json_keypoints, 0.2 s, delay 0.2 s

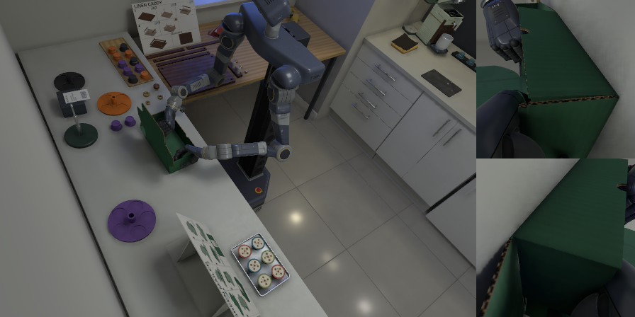R 553 -70 40, 88 -2 -47, 0 100 -5, 0, tips 18 37 107, 19 51 108, 7 44 63, -10 42 56, -22 42 51. L 525 149 40, 74 1 -67, -8 99 -8, 17, tips 14 -34 123, 22 -67 125, 4 -64 126, -12 -61 122, -28 -61 109. Base. Camera 964 964 1334, -43 -44 -79, -84 52 16
{"right": {"points": [447.5, -67.7, 97.1, 553.1, -80.2, 40.6, 553.0, -60.2, 39.6], "thumb": [17.8, 37.2, 106.6], "index": [19.3, 50.6, 108.5], "middle": [6.7, 44.4, 62.9], "ring": [-10.4, 42.3, 56.0], "little": [-21.9, 41.8, 51.2]}, "left": {"points": [435.7, 148.2, 120.2, 523.4, 167.4, 38.6, 526.4, 130.6, 41.5], "thumb": [14.3, -33.7, 122.7], "index": [21.8, -67.5, 125.4], "middle": [3.5, -64.2, 125.6], "ring": [-12.4, -60.8, 122.1], "little": [-27.9, -61.2, 109.2]}, "base": [0.0, 0.0, 0.000]}

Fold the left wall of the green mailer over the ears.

{"right": {"points": [448.1, -68.2, 95.7, 553.9, -81.2, 39.7, 553.9, -61.3, 38.6], "thumb": [20.6, 58.2, 91.8], "index": [24.4, 31.4, 91.6], "middle": [6.7, 44.4, 63.0], "ring": [-10.6, 42.5, 55.8], "little": [-21.4, 41.8, 51.1]}, "left": {"points": [436.5, 168.5, 111.8, 526.6, 160.6, 32.2, 528.3, 140.8, 38.9], "thumb": [19.2, -57.5, 113.5], "index": [20.7, -52.5, 120.9], "middle": [4.7, -53.1, 121.6], "ring": [-12.4, -55.8, 120.0], "little": [-27.4, -59.6, 109.3]}}
